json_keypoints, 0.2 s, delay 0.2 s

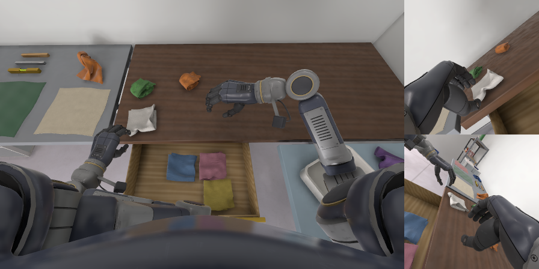R 402 -51 972, 8 38 -92, 20 90 39, 40, tips 15 19 125, 21 74 125, 4 74 125, -13 75 122, -28 77 109. L 347 275 872, 58 -9 -81, -80 13 -59, 33, tips 14 -23 124, 21 -71 125, 4 -71 126, -12 -72 121, -28 -74 109. Base. Head 0 63. Camera 95 -1 1413, 45 0 -89, 0 -100 0
{"right": {"points": [392.2, -96.8, 1083.1, 396.2, -78.5, 960.8, 408.1, -24.4, 984.1], "thumb": [15.2, 19.3, 124.6], "index": [21.0, 74.4, 125.2], "middle": [4.4, 74.4, 125.4], "ring": [-12.6, 75.1, 121.9], "little": [-27.8, 76.7, 109.3]}, "left": {"points": [277.2, 285.6, 969.1, 325.5, 278.1, 856.4, 368.1, 271.1, 887.7], "thumb": [14.5, -22.8, 124.2], "index": [20.8, -70.9, 125.1], "middle": [3.9, -71.3, 125.5], "ring": [-12.4, -72.0, 121.3], "little": [-27.5, -73.9, 109.0]}, "base": [0.0, 0.0, 0.000], "head": [0.001, 1.101]}

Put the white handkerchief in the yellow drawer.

{"right": {"points": [392.3, -96.9, 1082.9, 396.2, -78.6, 960.6, 408.2, -24.3, 983.9], "thumb": [15.2, 18.9, 124.3], "index": [21.0, 75.0, 125.1], "ring": [-12.8, 75.1, 121.9], "little": [-27.9, 76.1, 109.4]}, "left": {"points": [291.1, 268.5, 947.0, 344.3, 267.4, 836.2, 386.3, 265.3, 869.3], "thumb": [14.6, -22.5, 124.2], "index": [20.7, -71.0, 125.1], "middle": [3.9, -71.5, 125.5], "ring": [-12.4, -72.2, 121.3], "little": [-27.6, -74.1, 109.0]}, "head": [0.000, 1.101]}
